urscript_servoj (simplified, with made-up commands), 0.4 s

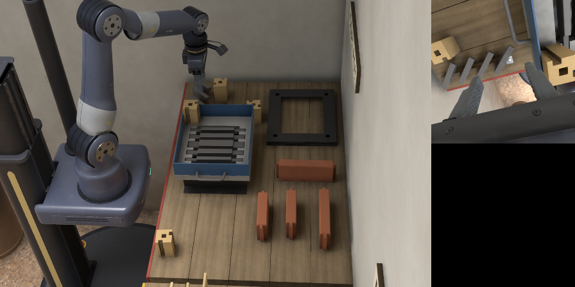R joints -51 23 90 0 67 49, 322 319 186, 0 -1 -100, 2 -100 1, 62. Torso joints 410. Base. Camera 642 -1259 1465, -13 71 -69, 99 11 -8
servoj([-0.8819, 0.4068, 1.5726, 0.0008, 1.1685, 0.8617])
rq_move(111)
set_torso([0.410])
set_base([0.000, 0.000, 0.0000])

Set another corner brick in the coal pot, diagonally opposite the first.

servoj([-0.9563, 0.6867, 1.3115, 0.0049, 1.1410, 0.9188])
